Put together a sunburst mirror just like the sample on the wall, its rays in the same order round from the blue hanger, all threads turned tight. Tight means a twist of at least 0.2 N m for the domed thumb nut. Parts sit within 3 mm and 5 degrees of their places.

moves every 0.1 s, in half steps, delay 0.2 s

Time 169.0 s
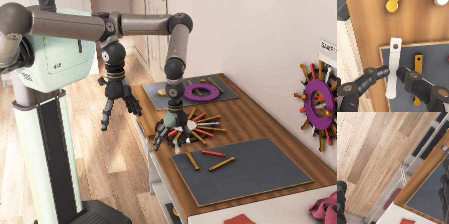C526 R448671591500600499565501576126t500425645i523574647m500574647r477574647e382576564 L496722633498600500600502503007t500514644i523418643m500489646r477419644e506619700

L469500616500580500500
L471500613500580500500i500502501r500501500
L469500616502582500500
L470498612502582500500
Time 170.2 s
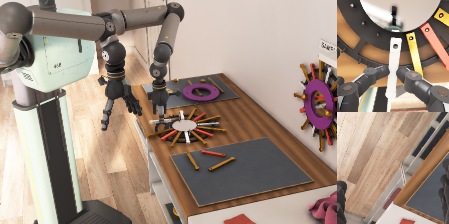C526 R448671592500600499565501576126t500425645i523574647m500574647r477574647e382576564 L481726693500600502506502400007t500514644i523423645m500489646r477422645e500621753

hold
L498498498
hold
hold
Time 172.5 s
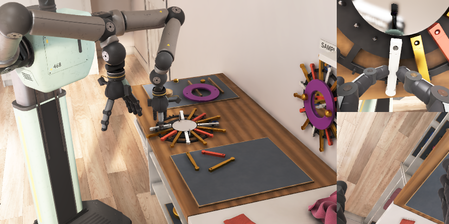C526 R448671591500600499565501576126t500425645i523574647m500574647r477574647e382576564 L481733693500600502506503400007t500513644i523423645m500489646r477422645e500625752

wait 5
L500498502
L500492502
L498488502
L498484500
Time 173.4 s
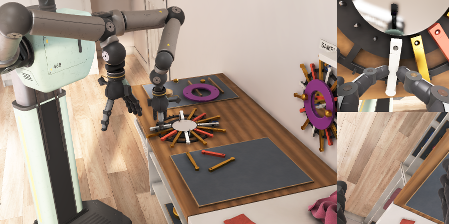C526 R448671591500600499565501576126t500425645i523574647m500574647r477574647e382576564 L481733693500600502506502400007t500514644i523423645m500489646r477422645e500625753

L498486500
L498490500
L498494498
hold
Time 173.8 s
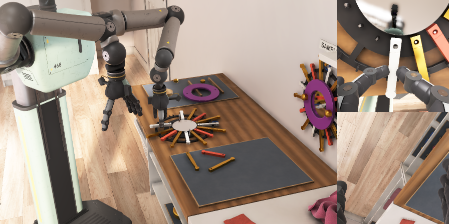C526 R449671592500600499565501576126t500425645i523574647m500574647r477574647e382576564 L481730693500600502506502400007t500514644i523423645m500488646r477422645e500624754

hold
hold
L496502501499500504500
L496504499498500509500
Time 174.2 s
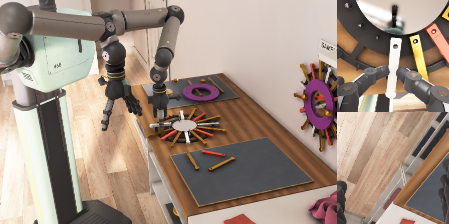C526 R449671591500600499565501576126t500425645i523574647m500574647r477574647e382576564 L481730693500600502506502400007t500514644i523423645m500488646r477422645e500624754

L496506499
L498506500
L498508500
L498508498
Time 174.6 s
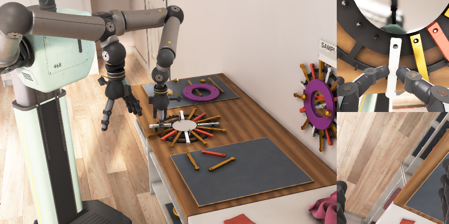C526 R449671592500600499565501576126t500425645i523574647m500574647r477574647e382576564 L481731693496600502506502400007t500514644i523423645m500488646r477422645e499625755

L496508499
L498506500
L498504500
L498502500
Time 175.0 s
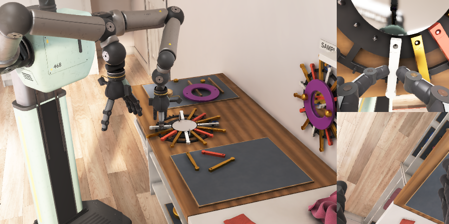C526 R449671591500600499565501576126t500425645i523574647m500574647r477574647e382576564 L481733693496600502506502400007t500514644i523423645m500488646r477422645e499625754

hold
hold
L498500500t500494498m500510496
L498502500t500499500m500501500
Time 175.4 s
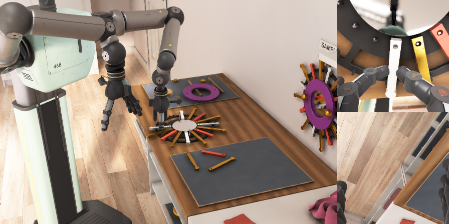C526 R449671591500600499565501576126t500425645i523574647m500574647r477574647e382576564 L481733693496600502506502400007t500514644i523423645m500489646r477422645e499626754

Lt500501500m500499500
L498500500
L498498500t500501500m500499500
L498494500t500501500
L496486501502500498500t500505500i500498499m500495500r500498499
